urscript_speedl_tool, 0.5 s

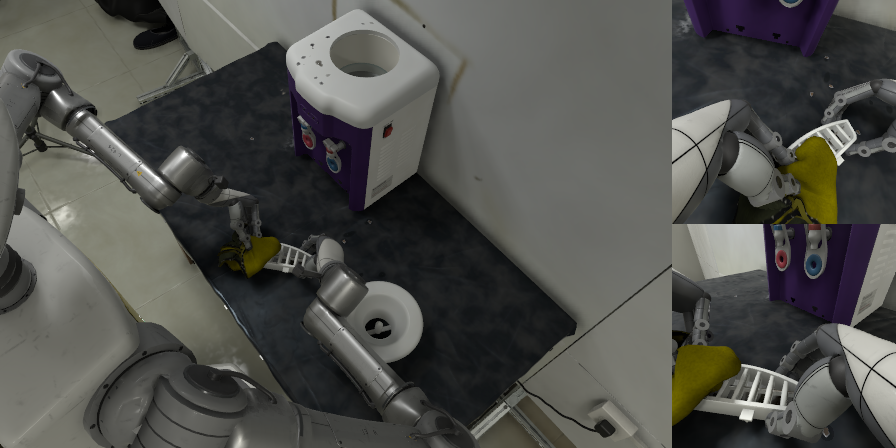R -65 1059 547, -54 82 18, 31 0 95, 40, tips 14 21 134, 25 79 136, 7 76 135, -11 72 131. L -179 1029 583, 28 69 -67, -51 -49 -71, 5, tips 15 -32 136, 26 -52 135, 3 -53 137, -11 -45 128. Base. Camera 1088, 1 85 52, 100 -1 0

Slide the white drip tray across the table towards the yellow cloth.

speedl(in_tool([0.001, 0.000, 0.000, 0.00, 0.00, 0.00]), a=5) # right
rq_move(193) # right
set_thumb([0.000, 0.000, 0.000]) # right
set_index([0.000, 0.000, 0.000]) # right
set_middle([0.000, 0.000, 0.000]) # right
set_ring([0.000, 0.000, 0.000]) # right
speedl(in_tool([-0.046, 0.030, -0.014, 0.00, 0.00, 0.00]), a=5) # left
rq_move(255) # left
set_thumb([0.000, 0.000, 0.000]) # left
set_index([0.000, 0.000, 0.000]) # left
set_middle([0.000, 0.000, 0.000]) # left
set_ring([0.000, 0.000, 0.000]) # left
set_base([0.000, 0.000, 0.000])
